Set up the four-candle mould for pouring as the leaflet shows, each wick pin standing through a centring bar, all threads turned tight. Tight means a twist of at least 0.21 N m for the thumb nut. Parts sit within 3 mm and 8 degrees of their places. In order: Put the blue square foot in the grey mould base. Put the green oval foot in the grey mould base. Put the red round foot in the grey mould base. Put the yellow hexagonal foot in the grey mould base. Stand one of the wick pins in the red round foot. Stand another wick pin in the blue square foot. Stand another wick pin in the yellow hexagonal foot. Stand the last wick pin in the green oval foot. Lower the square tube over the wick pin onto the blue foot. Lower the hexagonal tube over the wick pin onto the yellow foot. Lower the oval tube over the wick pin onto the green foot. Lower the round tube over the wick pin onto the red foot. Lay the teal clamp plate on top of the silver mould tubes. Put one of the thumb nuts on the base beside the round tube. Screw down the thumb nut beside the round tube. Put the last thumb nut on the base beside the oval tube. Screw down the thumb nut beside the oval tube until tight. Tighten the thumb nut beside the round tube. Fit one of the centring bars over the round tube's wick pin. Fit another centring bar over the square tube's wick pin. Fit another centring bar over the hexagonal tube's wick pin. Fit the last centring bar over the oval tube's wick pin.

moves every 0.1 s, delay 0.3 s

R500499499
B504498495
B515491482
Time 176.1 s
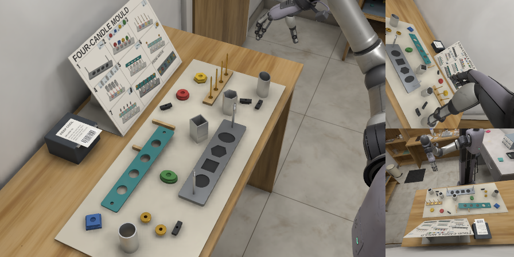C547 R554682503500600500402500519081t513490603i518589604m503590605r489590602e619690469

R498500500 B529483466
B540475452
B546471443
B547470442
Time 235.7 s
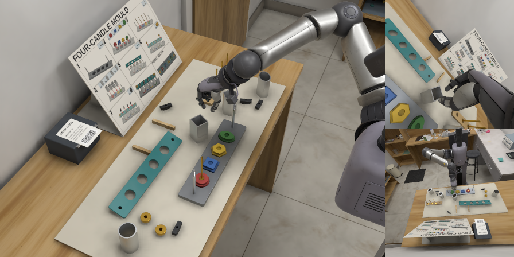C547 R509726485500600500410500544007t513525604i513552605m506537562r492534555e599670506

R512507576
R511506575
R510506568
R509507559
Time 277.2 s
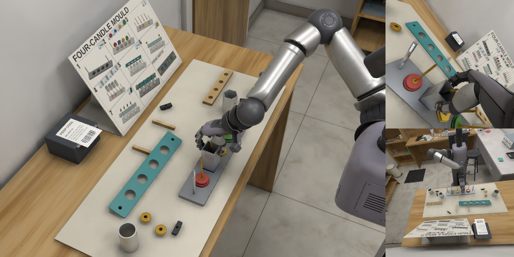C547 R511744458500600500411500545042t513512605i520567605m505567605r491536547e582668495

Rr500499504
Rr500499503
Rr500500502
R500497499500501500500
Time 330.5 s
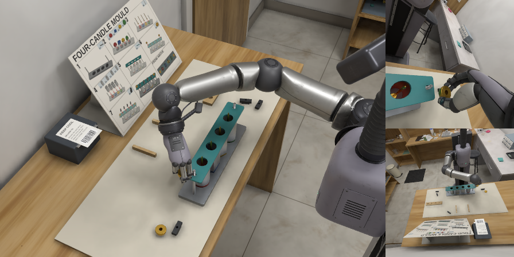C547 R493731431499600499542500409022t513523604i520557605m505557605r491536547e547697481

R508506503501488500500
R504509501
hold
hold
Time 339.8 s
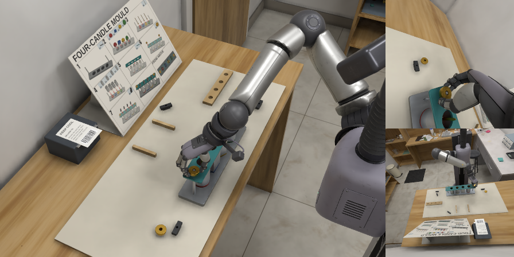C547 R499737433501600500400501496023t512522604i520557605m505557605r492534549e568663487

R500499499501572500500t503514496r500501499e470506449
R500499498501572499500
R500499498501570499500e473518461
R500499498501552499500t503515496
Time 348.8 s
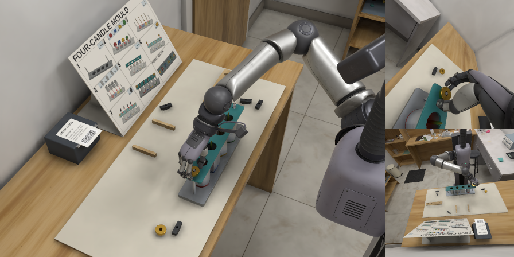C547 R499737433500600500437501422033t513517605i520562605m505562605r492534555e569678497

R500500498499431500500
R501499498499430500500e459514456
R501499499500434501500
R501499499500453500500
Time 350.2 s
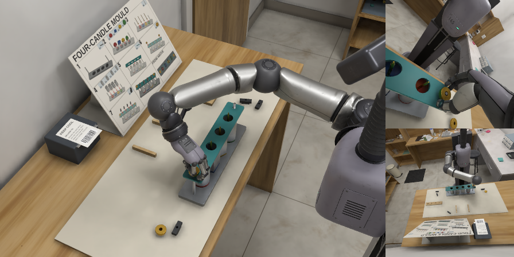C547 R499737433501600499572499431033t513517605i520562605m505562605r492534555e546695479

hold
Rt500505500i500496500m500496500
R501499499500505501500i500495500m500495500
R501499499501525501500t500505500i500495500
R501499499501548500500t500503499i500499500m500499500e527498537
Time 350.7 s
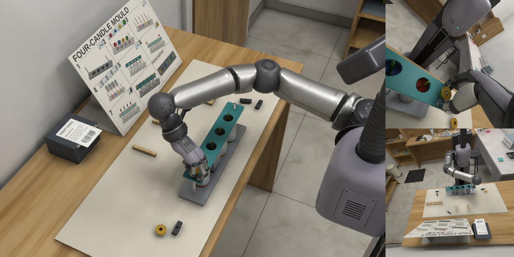C547 R499737433500600500572499431032t513517605i520562605m505562605r492534555e546695479

R501499500500564500500t501513496i499496498m500496498r500500499
R501499500499570500500t503521493i498491497m499492496r500500497
R501499499499572501500t504521493i498490497m499491496e544480538
R501498498499572501500t504522493i498488497m499489496
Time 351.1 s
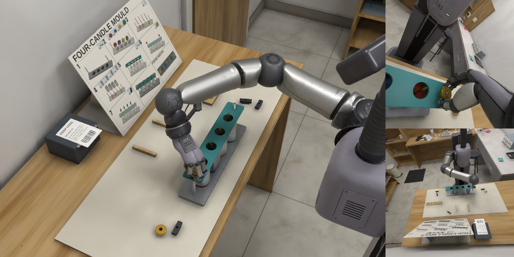C547 R499737433500600501536501407025t512521604i520558605m506558605r492534555e553694488

R501498498499568501500t503523492i499487496m500489496r500500498
R500498497498563501500t503522492r500500498
R500498497499557501500t503521493i499489497m500491497r500500498
R500498497499553501500t503519493i498490497m500492497r500500498e511436467
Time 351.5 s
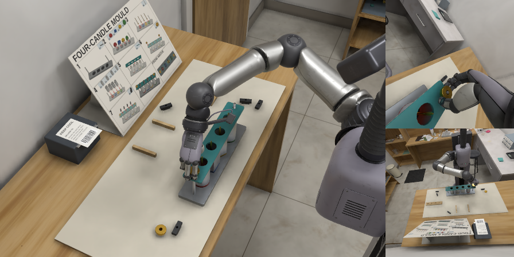C547 R499738434500600502454501411022t512523604i520557605m504557604r492534552e566684498

R500498498499551500500t503518495i498492498m500493498r500500498
R500498498499552500500t503516495i498493498m500494498r500501498
R499498498500557500500t503515496
R499498498501564500500t503514496r500501499
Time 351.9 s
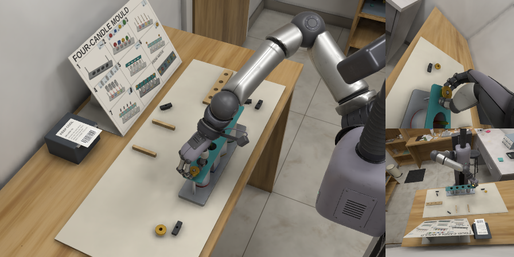C547 R499738433500600500410500457022t512522604i520557605m505557604r492534549e571664489

R498498499501569501500r500501499
R498498499501572501500
R499498499501572501500t503516495i499492498m500493497e475498442
R499498499501573500500e472509449
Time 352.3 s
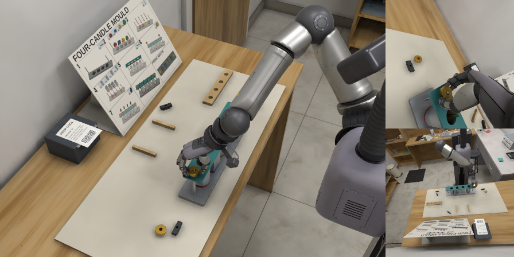C547 R499738433501600499404502527023t512522604i520558605m505558605r492535548e567652471

R499498499501572500500t503518495i499492498e469519460
R499498499501571500500t503519494i499492498
R500498499501553499500
R500498499501530499500
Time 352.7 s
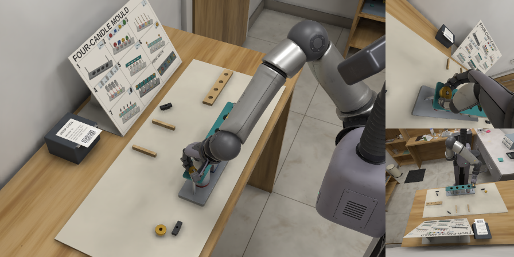C547 R498738433500600499448501585023t512522604i520557605m504557604r492536547e561651456

Rt504518495
hold
hold
Rt504516495e496505508
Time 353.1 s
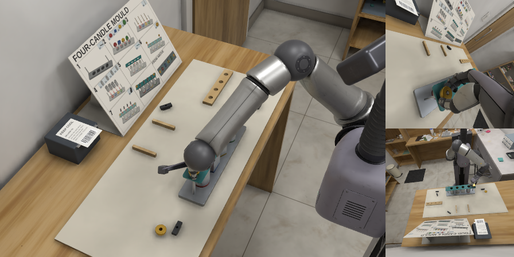C547 R498738433500600500502500600023t511522604i520557605m504557604r492536547e553658447

Re491513521
Rm501493498e487522532
Re485529536
Re485535535
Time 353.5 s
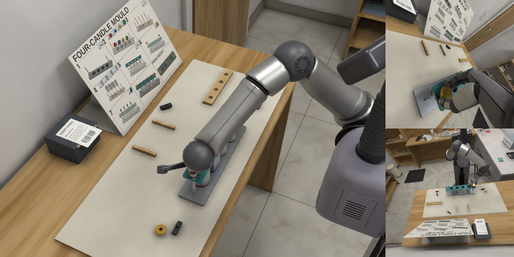C547 R498738433500600500503500600023t512522604i520557605m504557604r492536547e553658447

Re485539532
Re486542528
Re487544524
Re490538517
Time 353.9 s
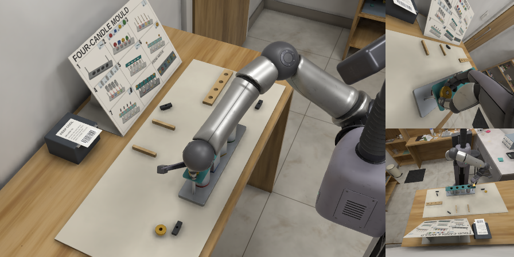C547 R498737433500600500502500600023t512522604i520557605m505558605r492536547e548667458

R500499500
hold
hold
hold
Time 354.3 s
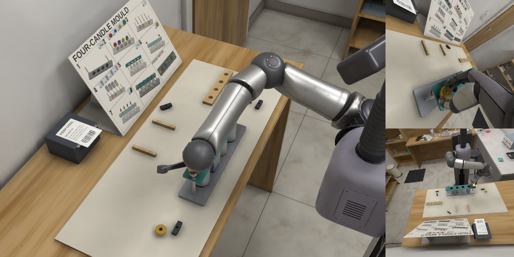C547 R498737433500600500503500600023t512522604i520557605m505558605r492536547e544681467

R500498499500477500500t502510498i499495499m500496499e511476504
R500498499500453500500t501502500i500499500m500499500e523459512
R500498499500434500500t500499500i500501500m500501500
R501499499500428500500t500498500i500503500m500502500
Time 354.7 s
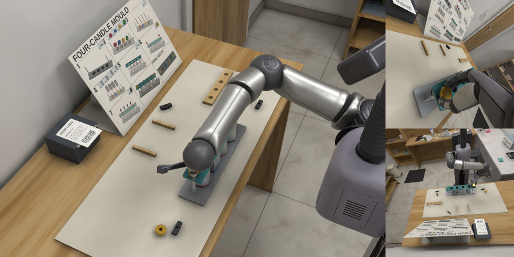C547 R498738433500600500498500600023t512522604i520557605m505558605r492536547e544682468

R501500499500427499500t500497500i500504500m500503500e533494547
R502500499500427500500i500502500
R503500499500427500500e536515551
R503500499500428500500
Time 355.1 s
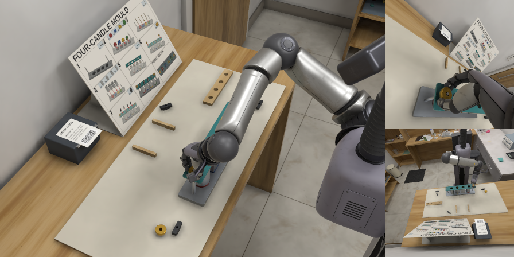C547 R498737433500600500427500568029t513518604i520560605m505560605r492536547e555672479

R502500499500432500500r500499501e529524538
R501499499500437501500i500501500r500499504
R500500499499441501500r500498505
R500499499499442501500m500501500r500499505e504530514
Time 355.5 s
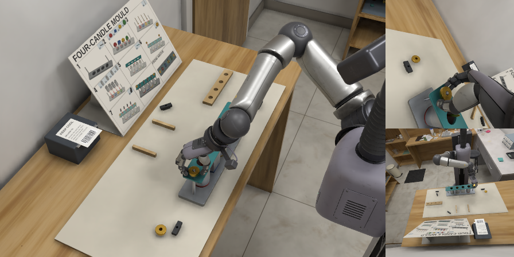C547 R499737433501600500400501501031t513517604i520560605m505561605r492536547e564675492

R500499500499442500500i500501500r500499504
R500499500500439500500r500500503
R500500499500435500500e475535490
R500500498499431501500r500500501
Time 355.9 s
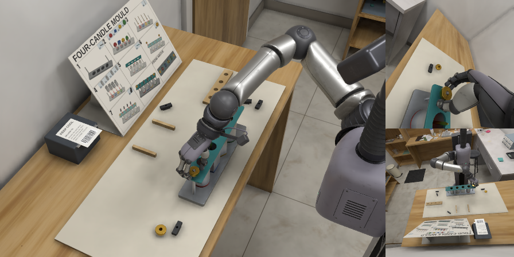C547 R499737433501600501429501429032t513517604i520561605m505562605r492534553e569687500

R500500498499428500500e461524469
R500499499499427500500
R500499498499430500500
R500499498499449500500
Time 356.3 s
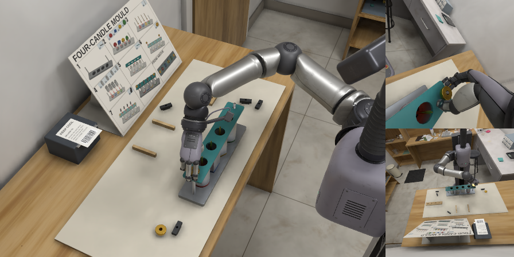C547 R499737434500600501489501401033t513517604i520562605m505562605r492534555e562695498

R501499498500472500500e485501479
hold
hold
hold
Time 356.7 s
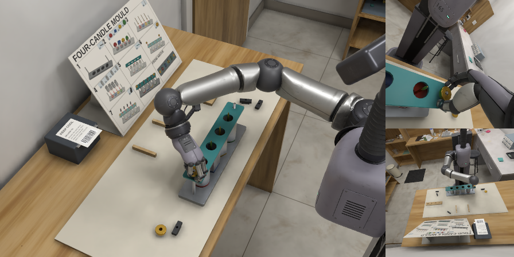C547 R499737433500600499559499419033t513517604i520562605m505562605r492534555e549699484

R500500499501501500500t500503500i500498500m500497500
R499500499501506500500t500505500i500496500m500495500
R500500500501527500500t500505500m500495500
R500499500501550501500t500499500i500496500m500496500e528499536
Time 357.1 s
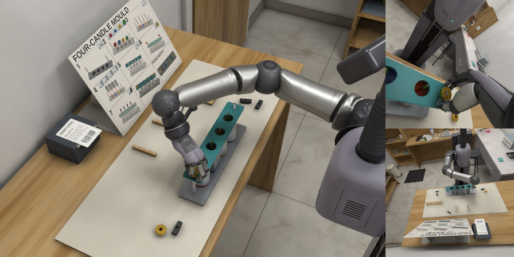C547 R499737433500600499562499422033t513517604i520562605m505562605r492534555e547699482

R501499500500567501500t500505499i500499500m500498499
R501499499500574501500t502517495i499494498m500493497r500501498
R500499499499575501500t503526491i499489497m499488495r500500497e542479534
R500498498498573501500i498488496m499487495e537462521
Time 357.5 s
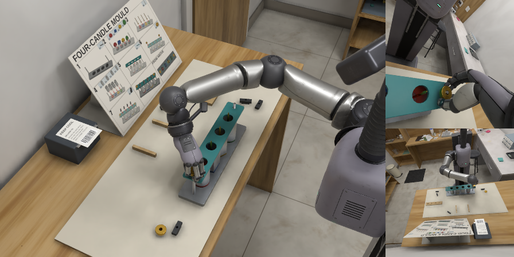C547 R498738433500600501531501405026t512519605i520558605m505558606r492534555e551698487

R500498498498566501500i498487497r500500498
R500498497498558501500t502522493i498489497r500500498e519437490
R500498498499554500500t501521493m500490496r500500498
R500498498499552500500t501519494i499491498m501491497r500500498
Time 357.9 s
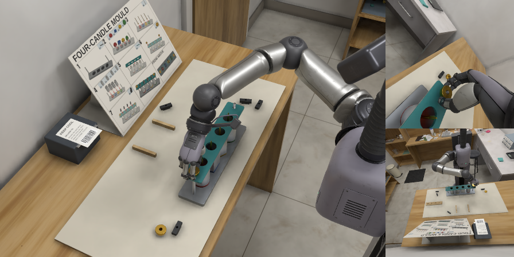C547 R499738434500600502447501415022t513523604i520558605m505557605r492534552e565692499

R500498498499554500500t501516495i499493498m501493497r500500498e495461471
R499498499499560501500t502514496i499494499m500494498r500500498
R499498499500567501500t502511497i499495499m500494498r500501498
R499498499501572501500t502510498e471480448
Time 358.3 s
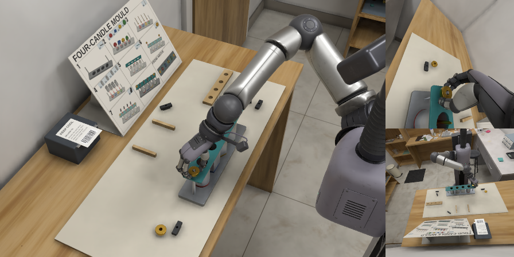C547 R499738433501600501407501464022t512522604i520557605m505557605r492534550e570672494

R498498499501575501500
R499499499500576501500t502512497r500501499
R500499499500576500500e469504446
R500499499500576500500
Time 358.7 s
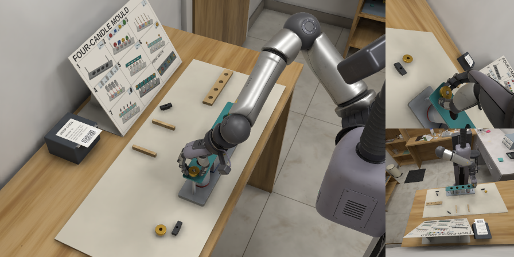C547 R499738433501600500408501540024t512521604i520557605m505557605r492535548e564662481

R500499499501568499500e474517462
R500499499501546500500
hold
hold
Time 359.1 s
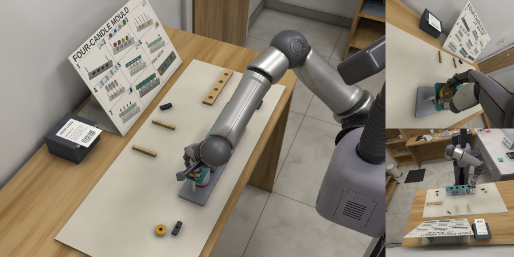C547 R498738433500600500483500599023t511521604i520557605m506557605r492536547e551663459

R501498499499502499500
hold
hold
R501499499500500500500
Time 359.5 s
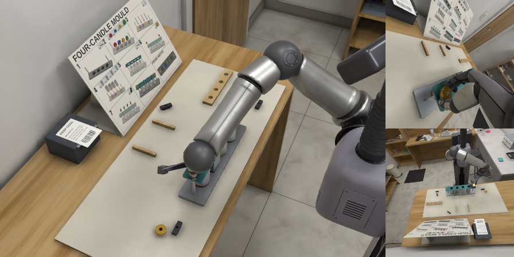C547 R498738433500600501503499600023t511521604i520557605m506557605r492536547e549665456

Rt504513497r500501500
hold
R500498499500493500500t502508498i499497499m500496499
R500499500500473500500t500502500i500499500m500499500r500499500e509493514
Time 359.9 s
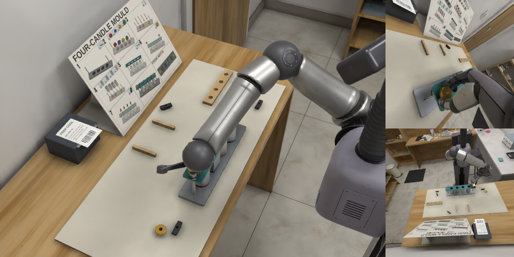C547 R498738433500600500503500600023t511521604i520557605m506557605r492536547e549665456

R500499500500452500500t499499500i500501500m500501500
R500499500500438500500t499497500i500502500m500502500e523487537
R500499499500433500500t499497500i500504500m500504500
R501499499500432500500t499497500i500503500e528498550
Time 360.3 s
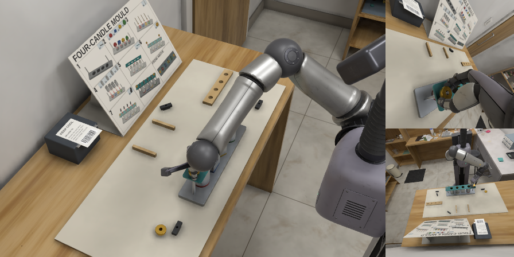C547 R498738433500600500486500599025t512521605i520558605m505558606r492536547e550664457

R502499499500432500500
R502500499500432500500t500499500r500499503
R502500499500433500500r500499504e528519551
R501500500499437500500t501500500i500501500r500498505
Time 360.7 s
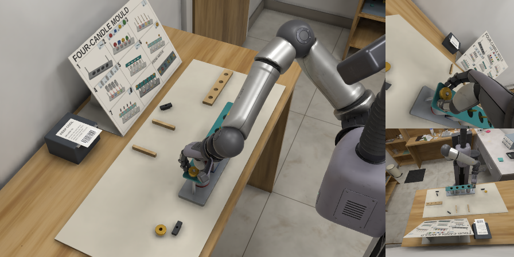C547 R498737433500600500415500552032t512517605i520561605m505562606r492535547e561661475

R500500500499441500500r500499505
R499500500499445500500r500500504e510530531
R499499499499448501500e503540528
R499499500500448501500r500500502
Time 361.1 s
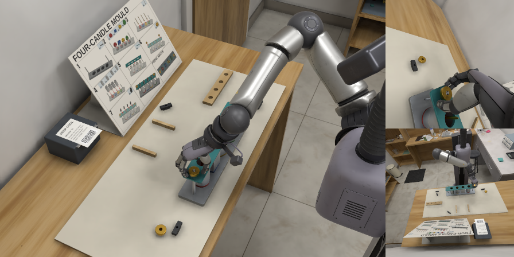C547 R499738433501600501402501478033t512516605i520562605m505562606r492533552e569667490

R500500501500445500500e489552516
R500500501500441500500
R501500499500437500500
R500500499499434501500e466533481
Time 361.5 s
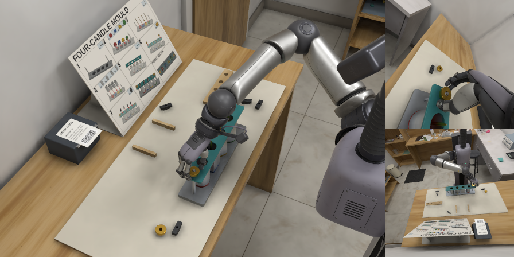C547 R499737433500600500427500431033t512516605i520562605m505562606r492534555e570677497

R501500498499432500500
R500500498499431500500
R500499498500431500500e460510454
R500499499500438500500
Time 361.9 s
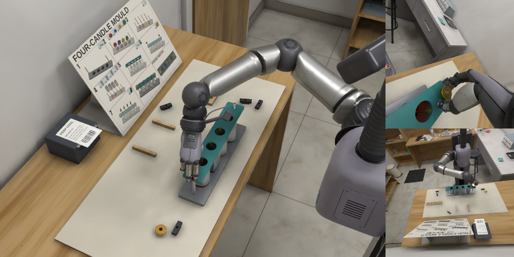C547 R499738434500600501493501400033t512516605i520562605m505562606r492534556e562692497

R501499499500458500500
R501499499501479500500
hold
hold
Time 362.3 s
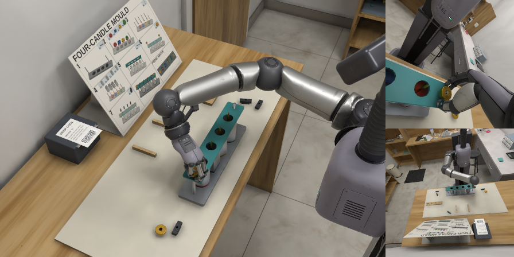C547 R499738433500600499564499424033t512516605i520562605m505562606r492534556e548697483

hold
R500500499501501501500t500506500i500495500m500494500
R500500499500506501500
R500500499500525500500i500495500
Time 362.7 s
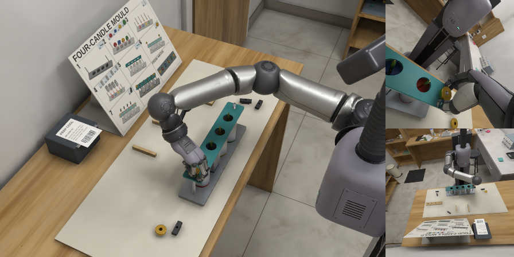C547 R499737433500600500572499431033t512516605i520562605m505562606r492534556e546696479

R501499500500547500500t500505499i500499500m500498499e525499536
R501499500500564500500t502514496i499495498m500494497r500500498
R502499500500570500500t503520493i499491497m499491495
R502499499499571500500t504517495m499491497r500500497e542483538
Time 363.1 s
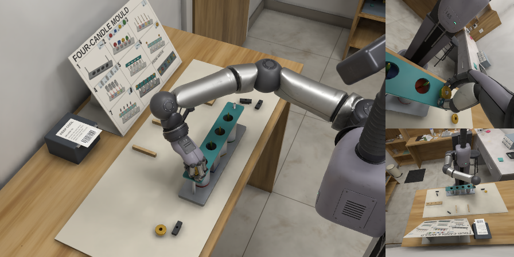C547 R498738433500600500554500416025t511520605i520558606m505558606r492534556e549696484

R502498498499571500500t504518495i499490498m500490497
R501498498499567501500t504519494i498489497m500489496r500500498e534465517
R501498497499563501500t504518495i498490498m500490497r500500498
R501498497499557501500t504516495i498491498m500491497r500500498
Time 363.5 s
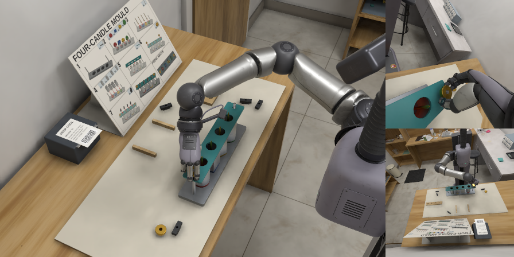C547 R498738434500600501484501401022t511523604i520558605m505557605r492534553e560693495

R501498497499554501500i499492498m500492497r500500498
R501498497499552501500t504514496i499493498m500493497r500500498
R501498497500552501500t504513497i499494499m499494498r500500498e498452462
R500499497500557500500t504512497r500501498
